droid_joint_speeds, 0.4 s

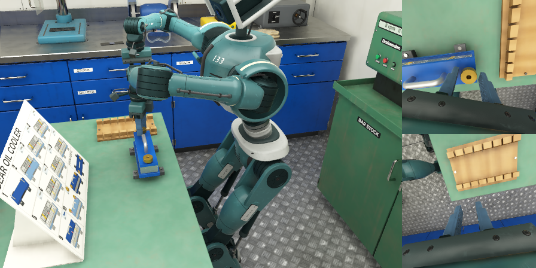R joints 102 68 -86 126 -78 99 -31, 349 -263 178, 0 0 -100, 100 1 0, 28. L joints 105 8 -108 102 -78 71 69, 370 -34 80, 0 0 -100, -35 -94 0, 41. Torso joints 379. Base. Camera 457 1102 750, -22 -82 -52, -97 25 2

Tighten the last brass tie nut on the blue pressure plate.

[0.00, 0.00, 0.00, 0.00, 0.00, 0.00, 0.00, 0.75, 0.15, -0.05, -0.15, 0.00, 0.14, -0.16, 2.07, 0.62, 0.000, 0.000, 0.000, 0.000]
